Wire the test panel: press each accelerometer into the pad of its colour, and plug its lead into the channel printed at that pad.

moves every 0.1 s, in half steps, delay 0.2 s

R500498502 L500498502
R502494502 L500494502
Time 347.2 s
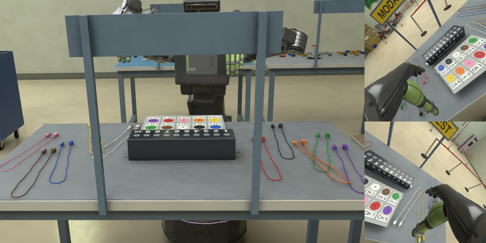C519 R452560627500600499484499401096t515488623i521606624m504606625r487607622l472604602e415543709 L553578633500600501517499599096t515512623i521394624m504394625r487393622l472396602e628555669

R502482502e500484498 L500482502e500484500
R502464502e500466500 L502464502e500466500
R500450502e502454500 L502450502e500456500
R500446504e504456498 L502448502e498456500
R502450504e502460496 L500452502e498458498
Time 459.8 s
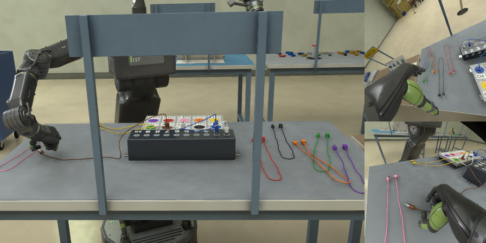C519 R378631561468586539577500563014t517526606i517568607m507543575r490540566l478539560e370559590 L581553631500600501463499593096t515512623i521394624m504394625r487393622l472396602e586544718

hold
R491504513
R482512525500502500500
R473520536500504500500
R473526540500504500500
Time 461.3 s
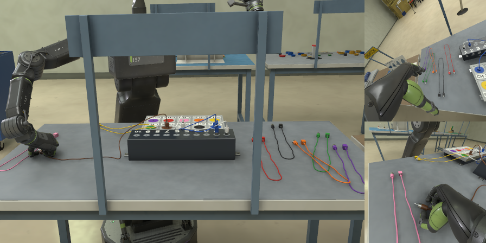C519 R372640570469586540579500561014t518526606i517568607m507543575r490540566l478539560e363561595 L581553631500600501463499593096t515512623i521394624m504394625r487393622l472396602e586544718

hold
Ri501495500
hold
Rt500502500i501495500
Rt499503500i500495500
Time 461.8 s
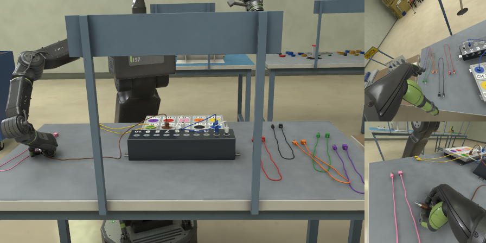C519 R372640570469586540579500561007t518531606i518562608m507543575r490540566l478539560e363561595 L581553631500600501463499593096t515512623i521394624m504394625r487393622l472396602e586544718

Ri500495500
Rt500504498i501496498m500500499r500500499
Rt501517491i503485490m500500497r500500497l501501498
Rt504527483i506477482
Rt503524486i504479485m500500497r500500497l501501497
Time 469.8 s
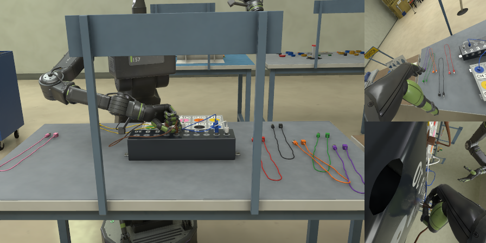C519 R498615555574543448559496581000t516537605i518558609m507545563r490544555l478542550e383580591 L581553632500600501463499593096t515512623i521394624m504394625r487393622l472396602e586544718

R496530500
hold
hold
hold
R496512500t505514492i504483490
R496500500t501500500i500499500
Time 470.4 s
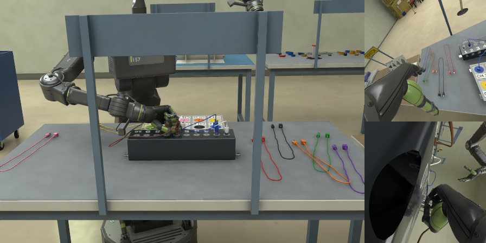C519 R498616555574543448559496581000t513538604i518559608m507545563r490544555l478542550e384581591 L581553632500600501463499593096t515512623i521394624m504394625r487393622l472396602e586544718

R494500500t500498500i500502500
R494498500t499496501i499504500
R483486509t500492502i499506499m500499503r500499502l500499501
R470468520t503494501m500499506r500497504l501497503
R458448529i500503499r500497506l500498503
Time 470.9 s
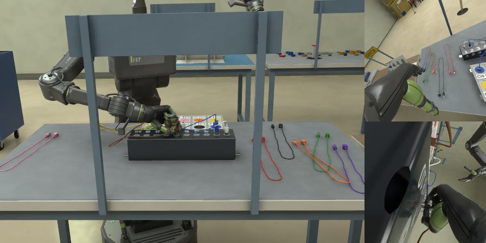C519 R497616555574544449559496581004t513534605i518562609m507545563r490544555l478542550e383580591 L581554631500600501463499593096t515512623i521394624m504394625r487393622l472396602e586544718

R451436532t503499500m500500506r500499504l501498506
R456428529i500499500m500500506r500500502
R468428524t501500500r500500502
R481442515r500500502l500500502
R487462509r500500502l500500502
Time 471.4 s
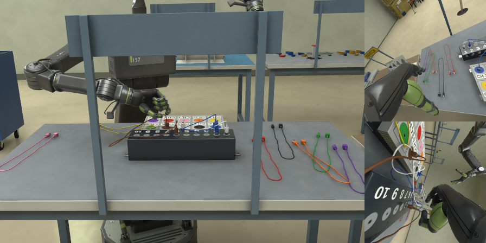C519 R487601562574544448559496581011t516529606i517566608m507544572r490541561l479539557e370570593 L581553631500600501463499593096t515512623i521394624m504394625r487393622l472396602e586544718

R494480504r500500502
Rr500500502
R498496502r500500502
hold
R498498502r500499501
Rt501497505i499504506
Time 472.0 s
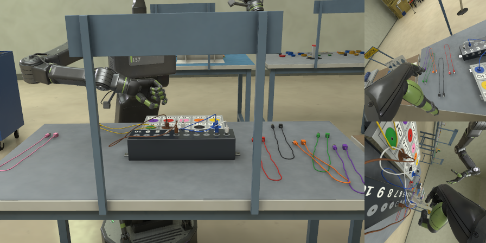C519 R485594564574544449559496581010t517529606i517565608m507544574r490541565l479539559e367565593 L581554631500600501463499593096t515512623i521394624m504394625r487393622l472396602e586544718

Rt501487514i497516515
Rt502472518i497531516
Rt499466512i499534508
Rt499472504
Rt497485499i501510499
hold
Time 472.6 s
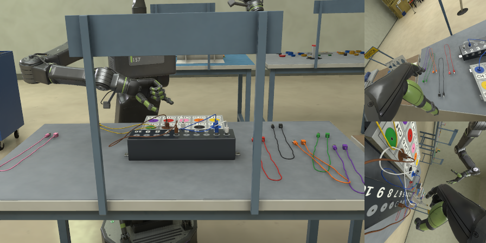C519 R485594564574544449559496581051t518503624i514596625m507544574r490540566l479539559e367565593 L581554631500600501463499593096t515512623i521394624m504394625r487393622l472396602e586544718

Rt498498499
Rt499506501i500495502
Rt500512501i500488501
Rt500516501i500488501
Rt500513500i500489500
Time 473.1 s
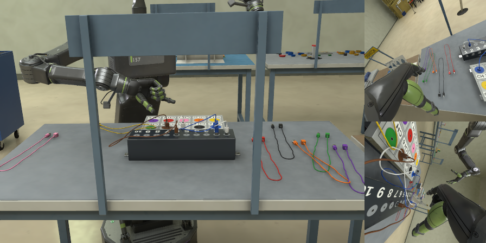C519 R485594564574544449559496581069t515489623i515603624m507544574r490540566l479539559e367565593 L581554631500600501463499593096t515512623i521394624m504394625r487393622l472396602e586544718

Rt500511500i500489500
Rt500513500i500489500
Rt500513500i500489500
Rt500501500i500500499
Rt501513498i501486498m500500499r500500499l500500499
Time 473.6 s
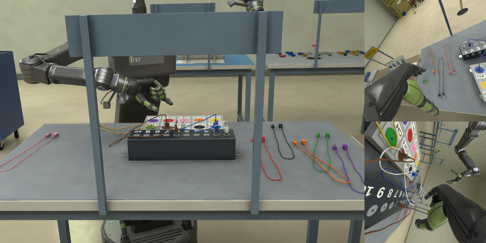C519 R485594564574544449559496581038t515510624i515583626m507544574r490540566l479539559e367565593 L581554631500600501463499593096t515512623i521394624m504394625r487393622l472396602e586544718

Rt500501500i500495500m499500501r500501500l500500501
Rt500503500
Rt501515497i502484497m500500499r500500499l501500500
Rt500499500i500501500m501500500r500499500l501500500
Rm500500501
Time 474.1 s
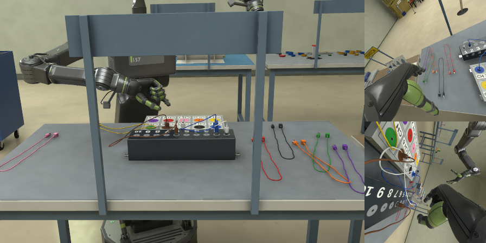C519 R485594564574544449559496581023t515520624i515573625m506544574r490541566l478539560e367565593 L581554631500600501463499593096t515512623i521394624m504394625r487393622l472396602e586544718

Rm500500501r500500501
hold
hold
R496494520500498502500t500506500i500496500
R495492542502496506500t500506500
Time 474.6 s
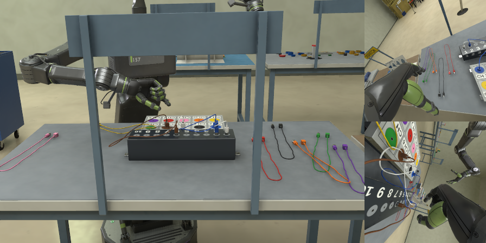C519 R485594564574544449559496581024t515519624i515574625m506544574r490540566l479539560e367565593 L581554631500600501463499593096t515512623i521394624m504394625r487393622l472396602e586544718

R493488564503494510500i500496500
R492486580505492512500t500504500i500496500
R491486588505490512500t500504499i500495499
R491494594505490514500t502521494i503479494m500500498r500500498l500500498e500456496
R491516588505490514500t500508498i500492498m500500499r500500499l500500499e509464493
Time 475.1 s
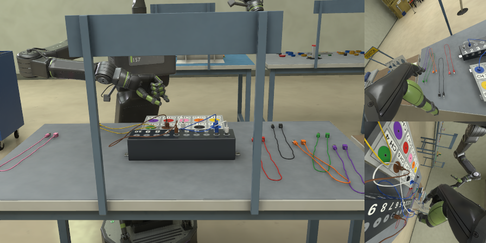C519 R484592576573550453555498583016t515525624i516570625m506544574r490540566l479539560e364558593 L581554631500600501463499593096t515512623i521394624m504394625r487393622l472396602e586544718

R494540578507488515500t502522492i503479492m500500497r500500498l500500498
R495554562507490515500t499488504i498511504m500500501r500500501l500500501
R497554544505492510500t499487504
R496546526504494506500
R497534512
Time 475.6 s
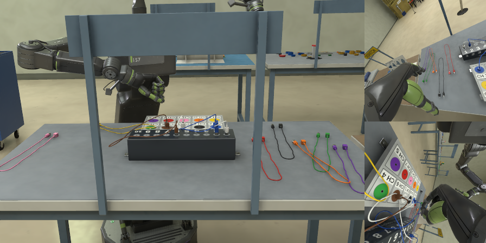C519 R483599598570561463547500588000t516541620i517554622m507544572r490540564l479539558e367552591 L581554631500600501463499593096t515512623i521394624m504394625r487393622l472396602e586544718

R498516504
hold
hold
hold
R500518500
R502540500
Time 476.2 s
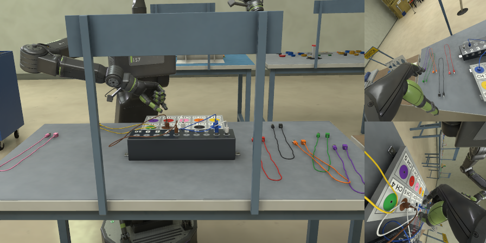C519 R483607602569564465545500589013t515527624i516566626m507544574r490540566l479539559e369554590 L581554631500600501463499593096t515512623i521394624m504394625r487393622l472396602e586544718

R504550500
R506550498
R508540497
R508528497
R504514498
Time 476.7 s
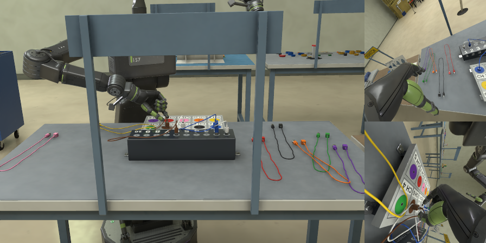C519 R484617601569564465545500589013t515527624i516566626m507544574r490540566l479539559e371560590 L581554631500600501463499593096t515512623i521394624m504394625r487393622l472396602e586544718

hold
hold
R498498502
Rt500505500i500494500
hold
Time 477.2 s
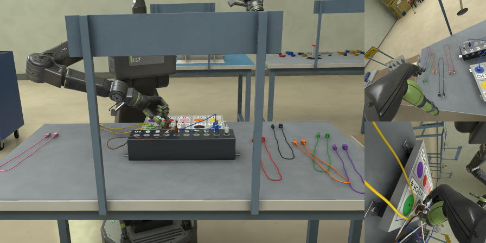C519 R485621600569564465545500589013t515527624i516566626m507544574r490540566l479539559e373563589 L581554631500600501463499593096t515512623i521394624m504394625r487393622l472396602e586544718

Rt500505500i500493500
Rt501502499i500496499
Rt502512497i502487496m500500499r500500499l500500499
Rt503521493i504479492m500500497r500500497l500500497
Rt504526491i505475489
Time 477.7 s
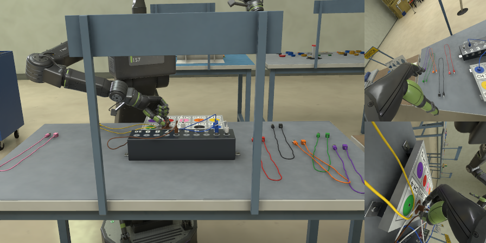C519 R485621601569564465545500589007t514530624i515561626m507544574r490540566l479539559e373563589 L581554631500600501463499593096t515512623i521394624m504394625r487393622l472396602e586544718

Rt503524491m500500497r500500497l501500497
Rm500500497r500500497l501501498
Rm500500497l501501498
Rm500500497r500500497l500500498
Rm500500497l500500498
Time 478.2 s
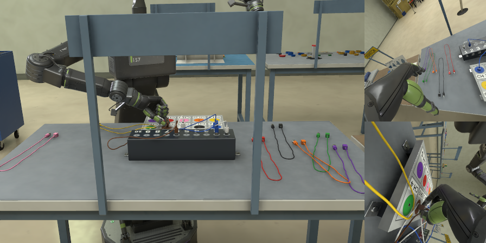C519 R485621600569564465545500589002t514534624i516558625m507544570r491540561l479540555e373563589 L581554631500600501463499593096t515512623i521394624m504394625r487393622l472396602e586544718

Rm500500497r500501497l500500498
R498494502
R498486502m500500497l500501498
R498476502r499501499
R498466500
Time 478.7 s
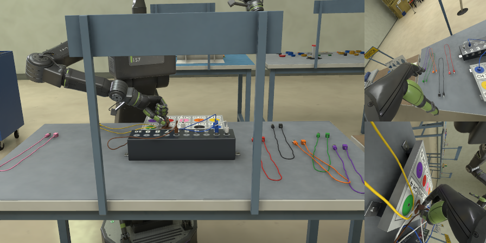C519 R485620601569564465545500589002t514534624i516558625m507544566r491541558l479540553e373562589 L581554631500600501463499593096t515512623i521394624m504394625r487393622l472396602e586544718

R498462500m500501499r499501499l500501499
R498464502
R498472502
R498482500r500502499
hold
